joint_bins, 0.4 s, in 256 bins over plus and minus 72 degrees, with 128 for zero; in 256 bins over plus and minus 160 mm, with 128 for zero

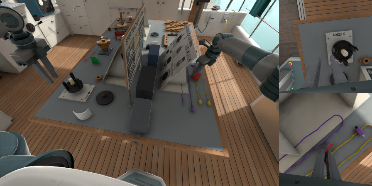R joints 85 15 -92 42 -86 71 -22, 845 -144 46, 16 18 -97, 75 -66 0, 7. L joints 65 92 -54 116 96 -100 -55, 406 556 188, 0 0 -100, 99 17 0, 29. Torso joints 657. Base. Camera 126 23 579, 62 20 -76, 31 -95 0

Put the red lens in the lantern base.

135 130 129 134 129 134 132 1 128 128 128 128 128 128 128 57 128 128 128 128
